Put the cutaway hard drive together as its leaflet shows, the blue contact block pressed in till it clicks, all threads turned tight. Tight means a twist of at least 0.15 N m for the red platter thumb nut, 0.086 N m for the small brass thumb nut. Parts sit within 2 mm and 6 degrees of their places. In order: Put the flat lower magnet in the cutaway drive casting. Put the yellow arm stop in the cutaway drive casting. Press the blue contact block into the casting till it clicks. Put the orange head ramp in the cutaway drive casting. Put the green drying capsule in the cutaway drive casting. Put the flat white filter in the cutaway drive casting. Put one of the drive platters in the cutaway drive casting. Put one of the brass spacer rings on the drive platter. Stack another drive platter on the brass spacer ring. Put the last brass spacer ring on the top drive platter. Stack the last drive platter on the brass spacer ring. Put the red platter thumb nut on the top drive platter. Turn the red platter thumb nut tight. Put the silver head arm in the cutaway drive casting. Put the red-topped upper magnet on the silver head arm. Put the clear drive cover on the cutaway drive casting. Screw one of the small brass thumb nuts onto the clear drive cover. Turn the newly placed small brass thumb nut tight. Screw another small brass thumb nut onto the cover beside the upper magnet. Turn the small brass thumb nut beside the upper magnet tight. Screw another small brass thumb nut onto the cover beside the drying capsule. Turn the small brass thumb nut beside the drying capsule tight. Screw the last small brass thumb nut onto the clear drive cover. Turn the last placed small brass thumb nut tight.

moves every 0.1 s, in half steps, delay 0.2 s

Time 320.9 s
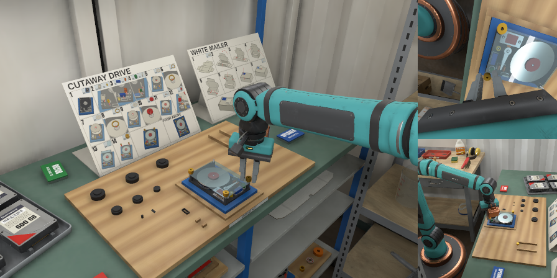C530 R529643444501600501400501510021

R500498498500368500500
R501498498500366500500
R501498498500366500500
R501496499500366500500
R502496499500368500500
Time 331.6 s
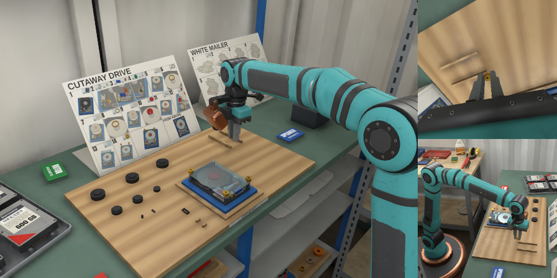C530 R520644499500600501564500423014

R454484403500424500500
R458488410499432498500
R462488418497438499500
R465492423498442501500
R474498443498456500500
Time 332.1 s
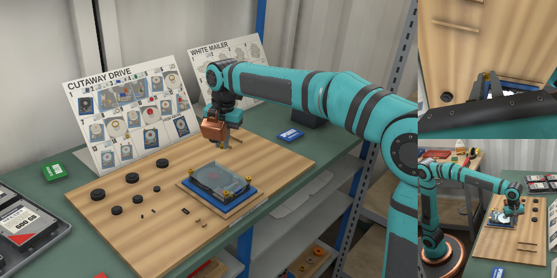C530 R510640478501600501596500472014

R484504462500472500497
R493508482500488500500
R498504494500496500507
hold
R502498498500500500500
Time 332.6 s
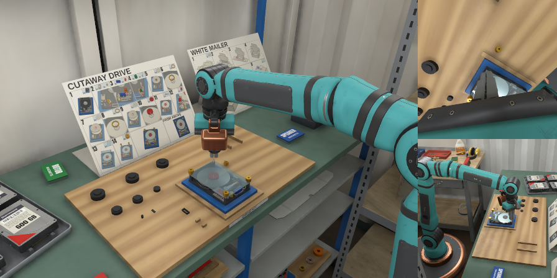C530 R505640468501600501600499499003

R502498498500500500515
R504498500496506506500
R506498506490516512500
R512498512482528520500
R517498515475536525500
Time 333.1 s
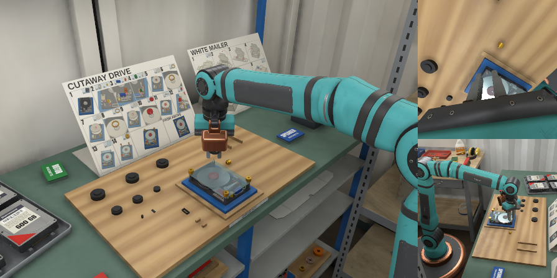C530 R505641468499600500600501497021

R520498518469542527500
R521496519466544528500
R521496520463544527500
R521496519462542525500
R520496518460540523500
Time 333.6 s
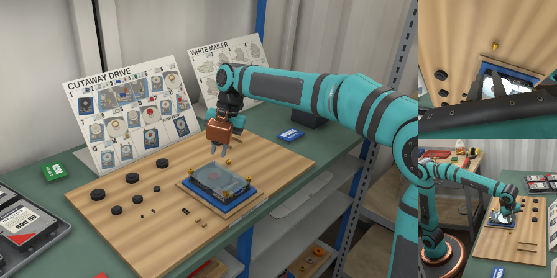C530 R509641472477596482593516466021

R521496519457538522500
R520496518454538521500
R521500519452536519500
R520512518453532515500
R518524516459526511500
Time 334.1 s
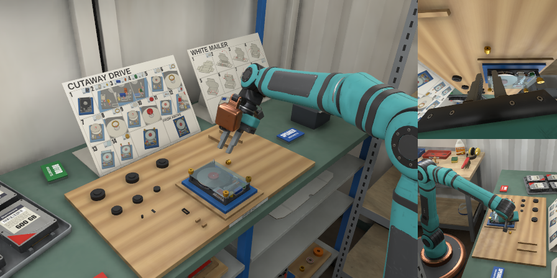C530 R513640477453580463574513434021

R513532510470518508500
R507530504
R503522497
R500512497
hold
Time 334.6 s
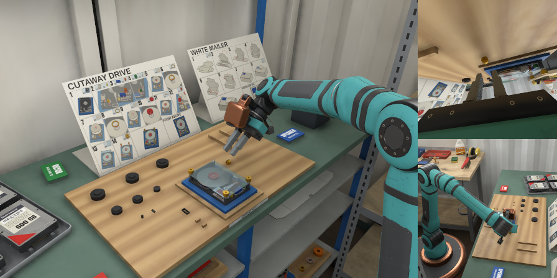C530 R516646480441566454562500421021

hold
hold
R503506497500498500500
R503516497
R501524498500496500500
R500522497500496500500
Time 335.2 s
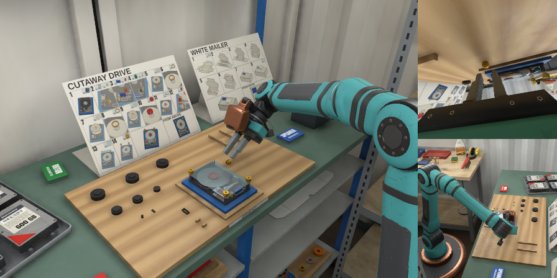C530 R517648480441566454562500422021

R500516497
R500510497500498500500
R501506498
R501504498
hold
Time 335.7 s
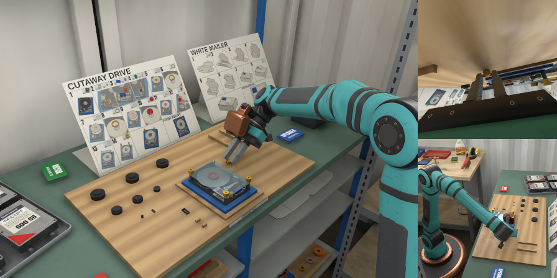C530 R516652480442566452564500423021

R501500496500500500494
hold
R500498497
R500496497500500500495
hold
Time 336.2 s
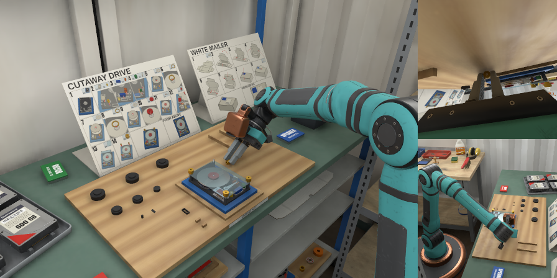C530 R517653480442566452564500423015

R500496497500500500495
R501496498
R501488498
R501474498501500498500
R498458499507500492500
R494452500513500485500
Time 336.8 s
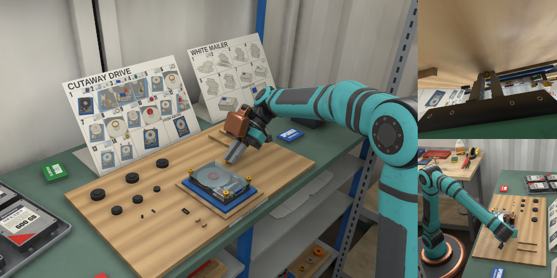C530 R517652480442566452564500423014

R490462505523500473500
R491480508531500464500
R489496509536502457500
R488504511537502453500
R488506514539502451500
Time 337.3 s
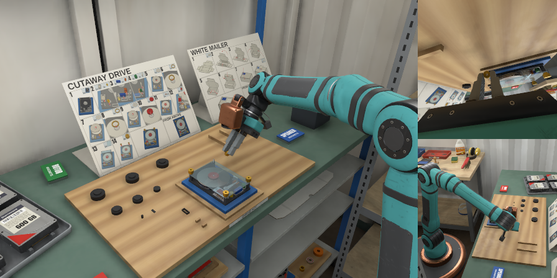C530 R515645481456582463564500423014

R490504515540500452500
R491502514540500452500
R490500512539502452500
R490500512541502451500
R490500512541502453500
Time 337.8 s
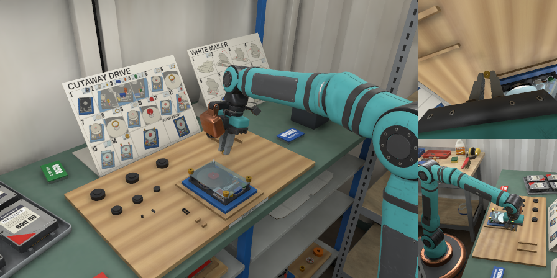C530 R513647485490599490563499423014

R490498513540500453500
R490500513538500456500
R491504511534500460500
R494512508527500468500
R496520505519500479500
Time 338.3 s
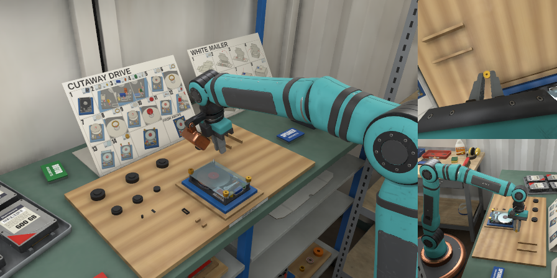C530 R510648488525595520562500422014

R499526502510500487500
R501524498
R501516498
R501508498
R501504498
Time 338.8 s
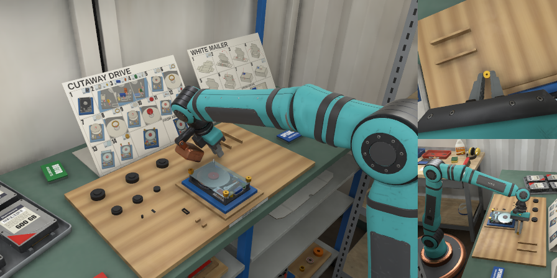C530 R509653490538588530562500422014

hold
hold
R501500498500500500510
R501500498500500500507
hold
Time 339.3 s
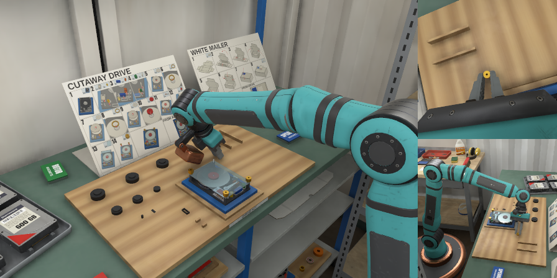C530 R509654490537588530562500422018

hold
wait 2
R501490498
R500478497
R500466497499500502500
R500460497
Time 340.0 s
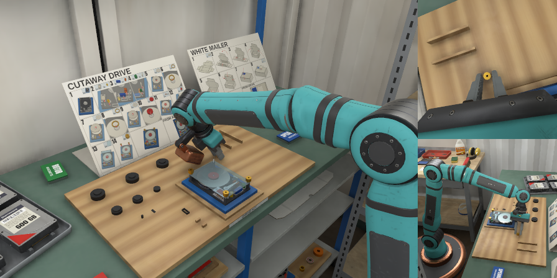C530 R510653490537588530562500422021

R501466498491496508500
R501478498482488517500
R503488500470480525504
R503492500465474533500
R503496500463474536500
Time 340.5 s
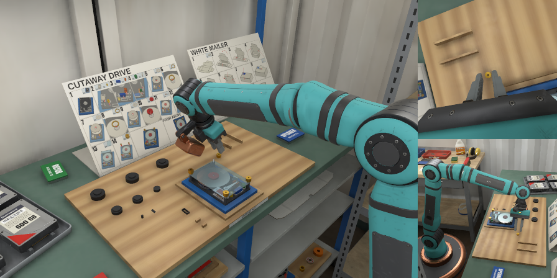C530 R509647490530592525566499424021

R503498500465474536500
R501502499472480529500
R502508499483486520500
R500508497492494512500
R500506497
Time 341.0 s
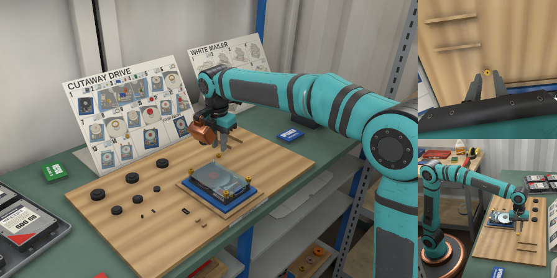C530 R510647490502600502579500439025

hold
hold
hold
R499510498
R499520498
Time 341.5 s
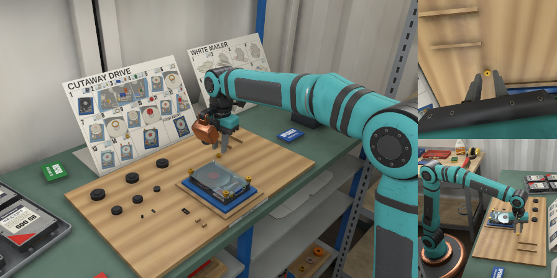C530 R510648490500600501580501440025

R499526498
R500522497
R502514496
R500508497
hold
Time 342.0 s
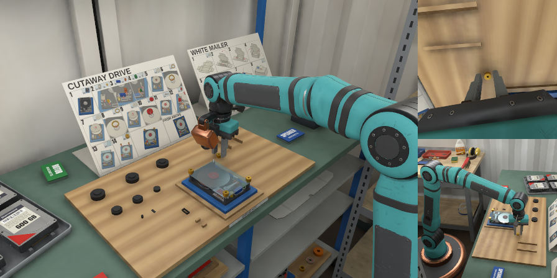C530 R510653490500600501580500440025

R500498497500500500494
R500498497
R500498497500500500494
hold
R500498497500500500494
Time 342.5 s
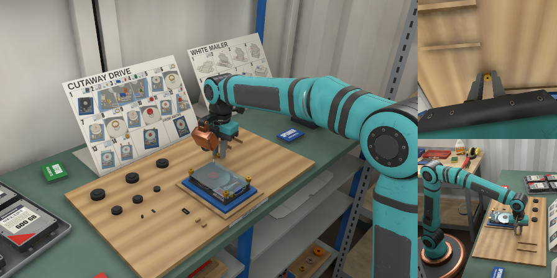C530 R510654490500600501580500440015

hold
R500496497
R500486497
R500474493500496500500
R496456475502482499500
R491446454502464499500
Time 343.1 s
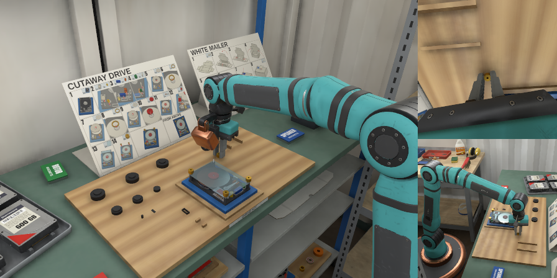C530 R510652490500600501580500440015

R485444430500444500500
R482450417500434500500
R482460415499432498500
R485466423499438498500
R488482443498456499500
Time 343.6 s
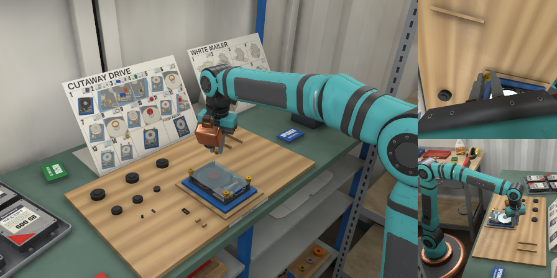C530 R506641474501600502598500481015

R493494465498472500500
R499504484
hold
hold
R500498498
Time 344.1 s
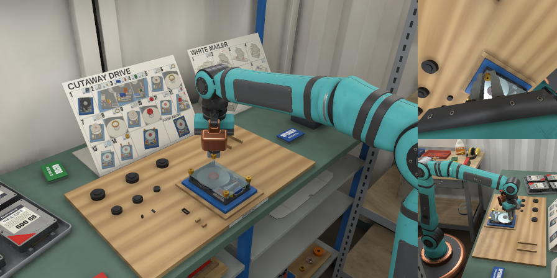C530 R505640468501600501600499498015

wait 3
R502498500
R502502500
hold
R500504500
R500502498
R500504498
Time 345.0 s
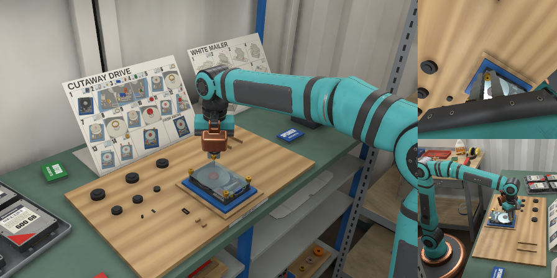C530 R505641468500600501600500498015

R502502498
R502502498
R502502498
R500504498
hold
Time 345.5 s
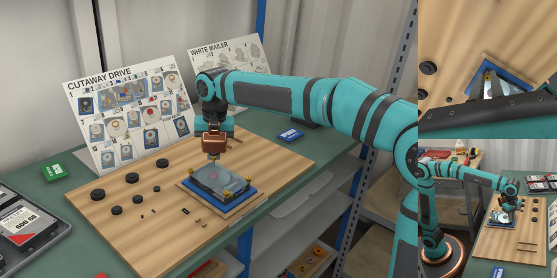C530 R505642468500600501600500498015

hold
R500500496500514500500
R502500496500536500500
R502500496500574500500
R502500496500606502500
R501500496500626502500
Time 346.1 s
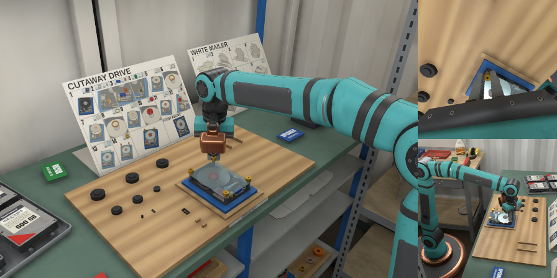C530 R505642468501600501598500479015

R500500496501632502500
R499500496501634502500
R500500497501634501500
R499500497502634501500
R499500497501634503500
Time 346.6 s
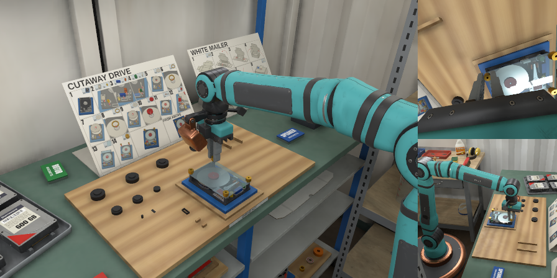C530 R505642468501600501544500410015

R498500498502636502500
R498500498502636502500
R499500498501634502500
R501500497501634502500
R502500499501634502500
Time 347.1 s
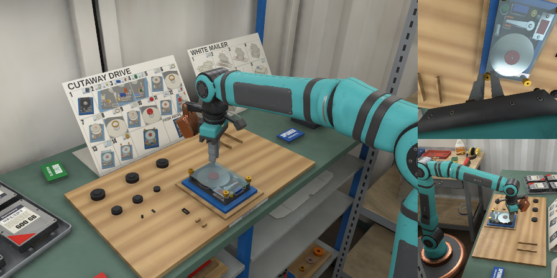C530 R505643468501600501444501417014

R501500498502634501500
R501500498502634501500
R500500498500634500500
R500500498500634500500
R502500498500634500500
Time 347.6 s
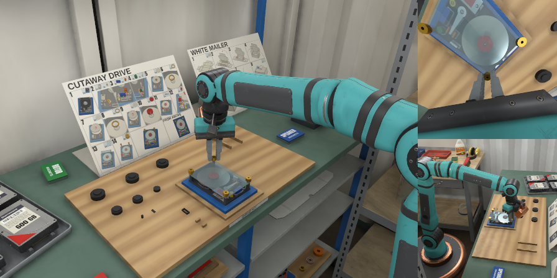C530 R505643468500600501400500506014

R502498499500634500500
R502498499500634500500
R501498499501634501500
R501498498502634501500
R501498498502634501500
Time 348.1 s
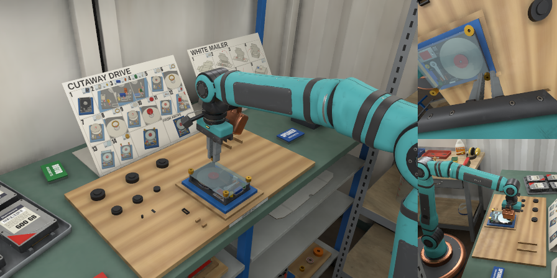C530 R505643468500600501455500590014

R502498498500630500500
R502498498500610500500
R501498498501584502500
R501498497501550502500
hold
